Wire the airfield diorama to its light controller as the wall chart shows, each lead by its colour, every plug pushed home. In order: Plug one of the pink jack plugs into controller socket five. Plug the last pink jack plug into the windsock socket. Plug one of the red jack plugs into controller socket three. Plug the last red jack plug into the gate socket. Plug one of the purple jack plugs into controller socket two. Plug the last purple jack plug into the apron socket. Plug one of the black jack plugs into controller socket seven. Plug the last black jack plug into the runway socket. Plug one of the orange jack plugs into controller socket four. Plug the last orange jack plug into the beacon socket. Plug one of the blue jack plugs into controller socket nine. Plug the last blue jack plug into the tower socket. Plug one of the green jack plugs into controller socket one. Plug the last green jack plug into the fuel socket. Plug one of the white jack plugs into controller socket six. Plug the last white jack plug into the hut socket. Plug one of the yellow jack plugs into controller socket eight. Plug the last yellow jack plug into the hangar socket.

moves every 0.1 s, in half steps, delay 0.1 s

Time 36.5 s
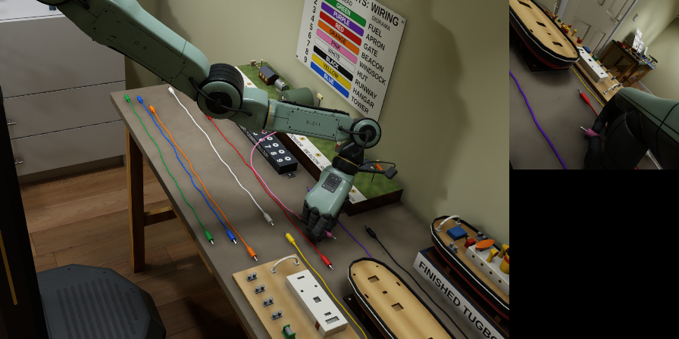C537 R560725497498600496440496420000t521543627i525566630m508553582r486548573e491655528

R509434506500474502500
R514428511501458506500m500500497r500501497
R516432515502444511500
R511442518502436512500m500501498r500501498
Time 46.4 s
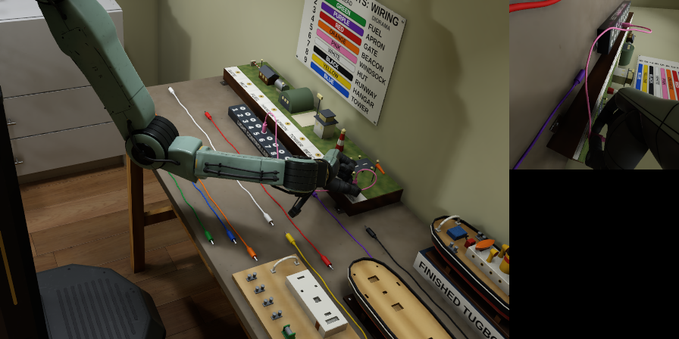C537 R583713530588547512484506598000t520544628i524567631m508554576r486552568e457683516

R496520497
R496520497
hold
hold
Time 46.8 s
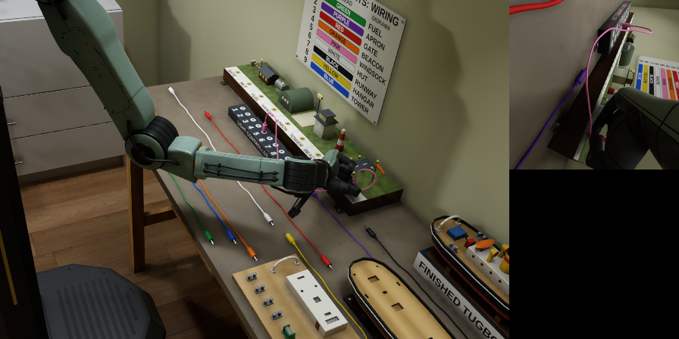C537 R583713530588546512484506598000t519544627i524568632m508554576r486552568e457683516

hold
R498516498
R498510498
R500506498
R500502498
R500500498
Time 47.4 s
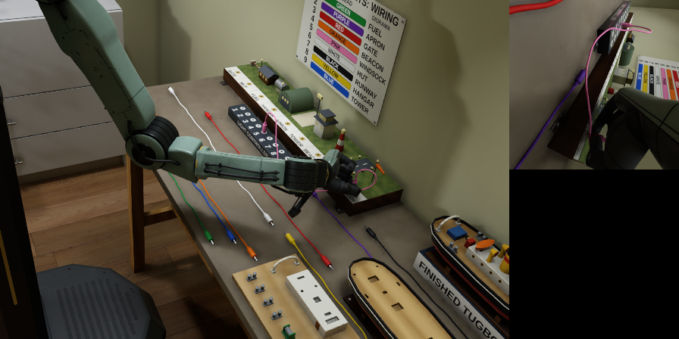C537 R583713530587547512484506598000t519544627i524568632m508554576r486552568e457683516

R498504498
R496508497
R499512496
R501514496
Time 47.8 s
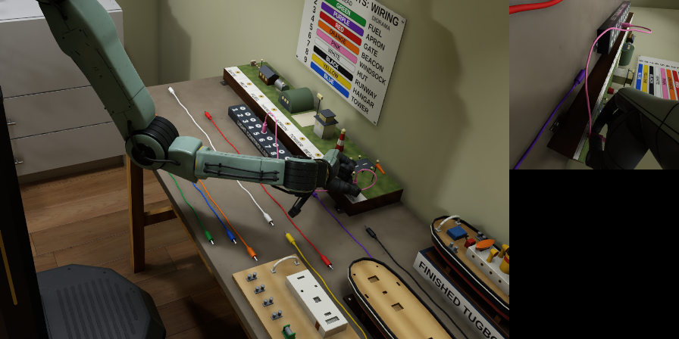C537 R583713530588547512484506598000t520544627i524568632m508554576r486552568e457683516

R503516496
R504518499
R502520498
R498522500
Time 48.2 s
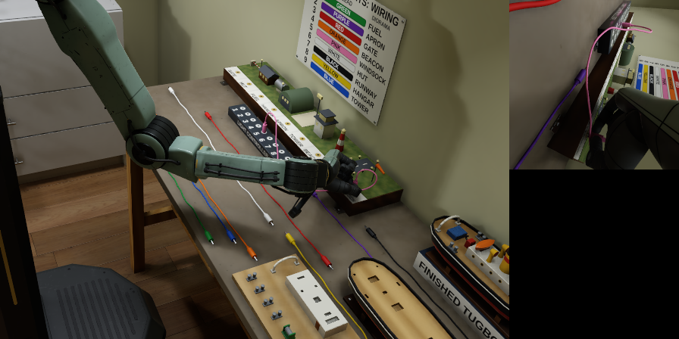C537 R583713530588547512484506598000t519544627i524568631m508554576r486552568e458683516

hold
R498520498
R496516497
hold
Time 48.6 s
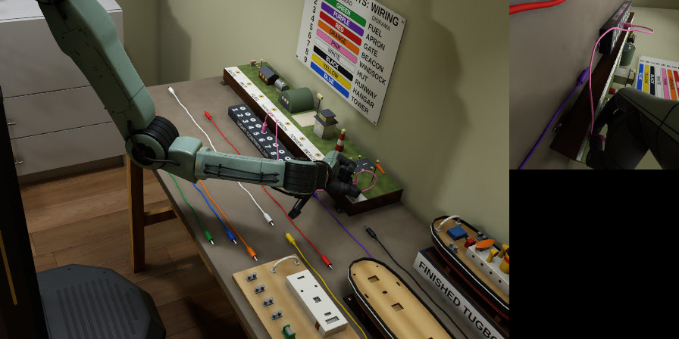C537 R583714530588547512484506598000t519544627i524568631m508554576r486552568e457683516

hold
R496512497t505515492i504482489r500499500
R496506497t504506497i502493494m500499505r500498504
R492502497t503495500i499506498m500501508r500497509
R488496496t503489503i499512499m500499512r500500509
